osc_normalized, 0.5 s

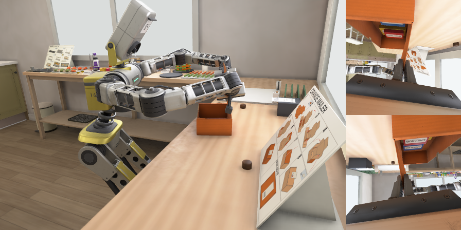R 549 -107 169, 5 86 -50, -99 -3 -14, 6. L 553 67 170, -2 -86 -51, 99 -10 14, 6. Base. Camera 443 -1181 466, -12 94 -33, 99 12 -4

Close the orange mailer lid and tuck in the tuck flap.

[-0.161, -0.005, -0.043, -0.018, -0.411, 0.000, 0.53, -0.145, 0.003, -0.046, -0.015, -0.423, 0.008, 1.00, 0.000, 0.000, 0.000]
